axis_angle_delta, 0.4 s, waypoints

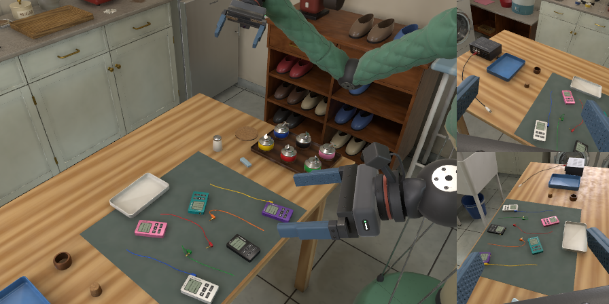R 741 -341 1202, 30 84 -44, 95 -26 16, 110. L 625 382 1245, 90 -22 -37, -27 -96 -7, 110. Camera 702 814 1688, 4 -78 -63, -100 -5 -1

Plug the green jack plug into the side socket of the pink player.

right position: 5.4 13.1 -3.2; rotation: -0.18 0.96 -0.20 13.5
left position: -0.1 0.0 0.1; rotation: 0.51 -0.85 -0.12 0.1
